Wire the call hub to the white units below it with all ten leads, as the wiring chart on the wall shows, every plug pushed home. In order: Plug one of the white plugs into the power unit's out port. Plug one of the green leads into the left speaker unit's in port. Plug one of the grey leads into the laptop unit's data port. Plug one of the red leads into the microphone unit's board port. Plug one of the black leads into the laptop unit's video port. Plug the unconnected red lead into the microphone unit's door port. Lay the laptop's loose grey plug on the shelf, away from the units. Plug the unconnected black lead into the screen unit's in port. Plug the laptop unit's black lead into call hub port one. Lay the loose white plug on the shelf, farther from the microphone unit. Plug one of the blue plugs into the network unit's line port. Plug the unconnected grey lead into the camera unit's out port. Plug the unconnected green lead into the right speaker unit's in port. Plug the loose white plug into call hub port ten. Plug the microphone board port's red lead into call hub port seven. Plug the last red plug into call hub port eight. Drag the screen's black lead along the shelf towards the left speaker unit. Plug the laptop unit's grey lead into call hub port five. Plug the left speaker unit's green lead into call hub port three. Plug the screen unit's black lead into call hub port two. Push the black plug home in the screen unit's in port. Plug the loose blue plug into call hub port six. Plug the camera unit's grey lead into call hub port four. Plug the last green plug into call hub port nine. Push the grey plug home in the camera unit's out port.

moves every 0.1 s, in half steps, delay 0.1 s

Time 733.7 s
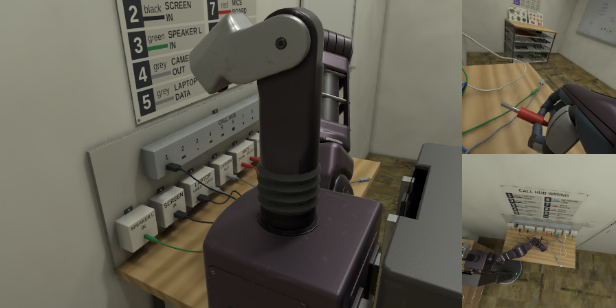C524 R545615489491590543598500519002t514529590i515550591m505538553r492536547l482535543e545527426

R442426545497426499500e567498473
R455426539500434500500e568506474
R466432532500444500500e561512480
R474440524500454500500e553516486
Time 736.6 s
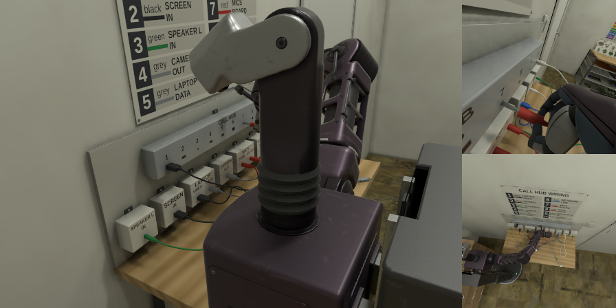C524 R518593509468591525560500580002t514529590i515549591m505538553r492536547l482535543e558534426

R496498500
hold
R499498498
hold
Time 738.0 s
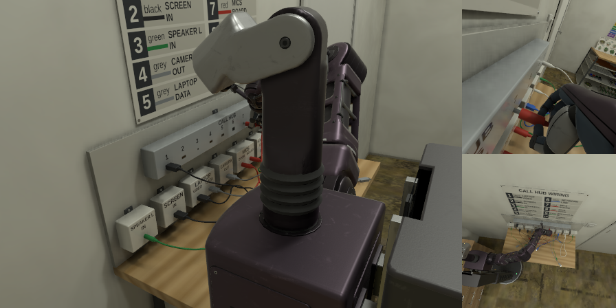C524 R514593512467592523561501579002t512529589i515550591m505538553r492536547l482535543e553536430

R472500511
hold
hold
hold
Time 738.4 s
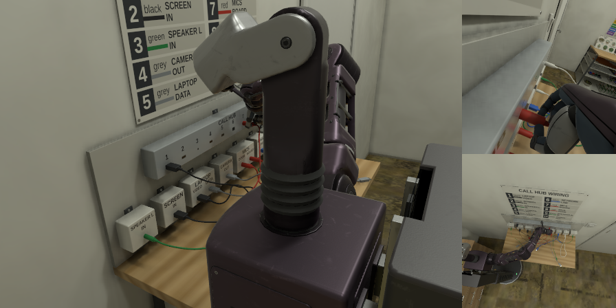C524 R512593513467591523562503578002t511530589i515550591m505538553r492536547l482535543e550536431

R489498501t505517490i504482489
R493498499t502506497i501493497
R495498498t500499500i500501500
R496500497t500497500i500502500
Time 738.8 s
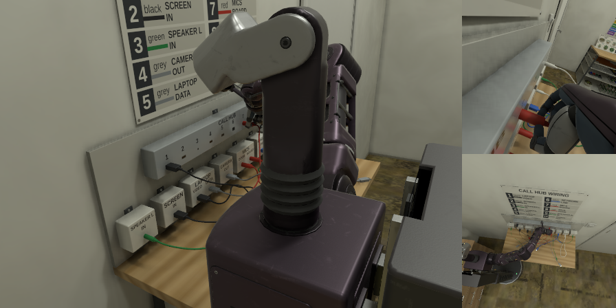C524 R512593513466591523562503579003t511529590i515551592m505538553r492536547l482535543e551536431

R498500496t500495500i500504499
R502500495t502493500i500505499m500499504r500500503l500499503
R517492485t502495501i499505500m500499506r500499503
R538486473t502498501i499503500m500499506r500498506l501498505
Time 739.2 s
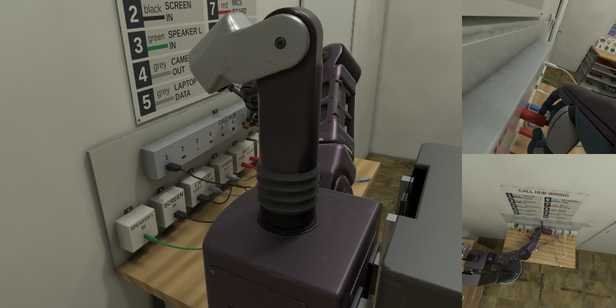C524 R512593513466591523561503579012t512522590i515556591m505537555r492536549l482535544e551536431

R563478459t502500501i500500501m500500505r500499503l500500503
R574474451i500499500r500500503l500500502
R568474452m500500502r500500502l500500501
R553480462l500500501
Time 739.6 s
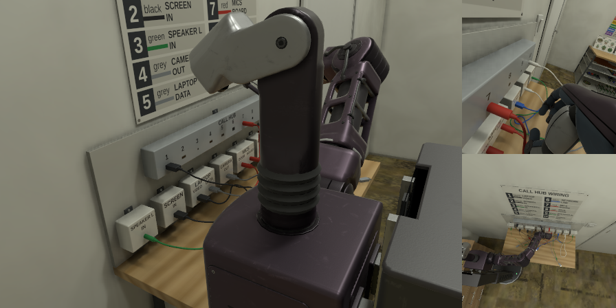C524 R525589505466591524561502579013t514522591i514557592m505536561r492534553l482534548e562533424

R527490478m500500501r500500502l501499502
Rr500500501
R499500498
hold
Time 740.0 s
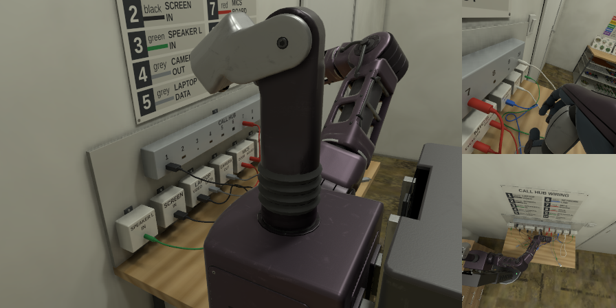C524 R530587501466591523561503579012t514522591i514557591m505536562r492534555l482533550e568531418

hold
hold
hold
R497496499
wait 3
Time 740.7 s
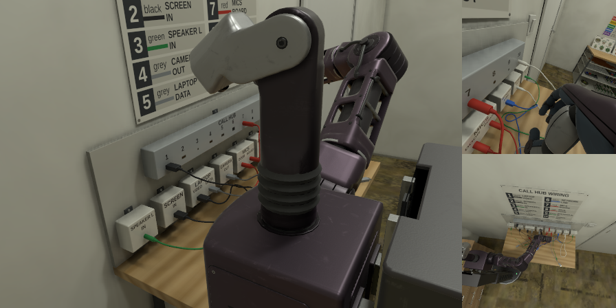C524 R530587502466591523561503579012t514522591i514557591m505536562r492534555l482533550e568530418

R498502496499498498500
R493516486499492494500
R482542467498476490500e515512499
R468566442495460485500e529524500
